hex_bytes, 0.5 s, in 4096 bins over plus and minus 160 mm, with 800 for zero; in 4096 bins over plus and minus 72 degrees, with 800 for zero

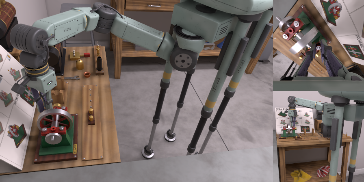R -247 550 529, 1 100 0, -86 0 50, 13. Base. Camera 666, 6 65 76, 100 -9 0

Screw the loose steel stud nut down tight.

7F081E8017FD800C6AEB3800800800
